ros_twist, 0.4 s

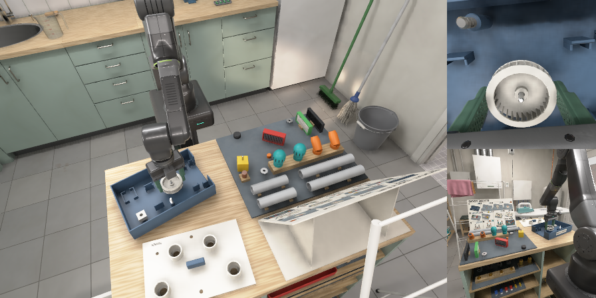R 515 -136 47, 0 0 -100, -22 98 0, 73. Base. Camera 1084 -107 800, -64 19 -74, 33 94 -5

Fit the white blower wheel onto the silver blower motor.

twist: {linear: {x: 0.001, y: -0.002, z: 0.002}, angular: {x: 0.00, y: 0.00, z: 0.00}}
gripper: {position: 0.086}
cmd_vel: {linear: {x: 0.000, y: 0.000}, angular: {z: 0.000}}
